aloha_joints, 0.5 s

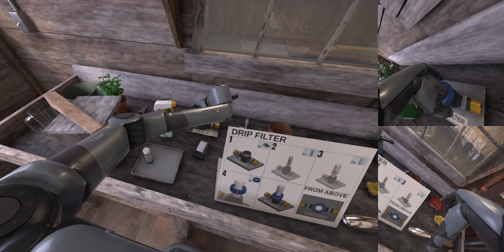R joints -26 63 62 132 85 -95 12, 362 -488 361, 0 0 -100, 100 0 0, 96, tips 17 -13 122, 29 106 123, 6 107 125, -18 107 121. L joints 62 24 -66 67 30 -90 103, 700 101 93, 0 -1 -100, -68 -73 0, 71, tips 16 -3 124, 28 -90 125, 6 -90 125, -16 -90 122. Torso joints 735. Base. Head 16 47. Camera 127 21 630, 66 19 -73, 28 -96 0
[1.074, 0.413, -1.146, 1.178, 0.525, -1.565, 1.793, 0.74, 0.016, -0.003, 0.124, 0.028, -0.090, 0.125, 0.006, -0.090, 0.125, -0.016, -0.090, 0.122, -0.455, 1.093, 1.087, 2.299, 1.479, -1.659, 0.217, 1.00, 0.017, -0.013, 0.122, 0.029, 0.106, 0.123, 0.006, 0.107, 0.125, -0.018, 0.107, 0.121, 0.735, 0.000, 0.000, 0.000, 0.279, 0.820]

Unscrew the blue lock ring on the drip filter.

[1.018, 0.760, -1.185, 1.473, 0.799, -0.897, 0.834, 0.75, 0.016, -0.002, 0.124, 0.028, -0.090, 0.125, 0.006, -0.091, 0.125, -0.016, -0.091, 0.121, -0.454, 1.096, 1.088, 2.298, 1.481, -1.660, 0.219, 1.00, 0.017, -0.013, 0.122, 0.029, 0.106, 0.124, 0.006, 0.107, 0.125, -0.018, 0.107, 0.121, 0.734, 0.000, 0.000, 0.001, 0.279, 0.820]
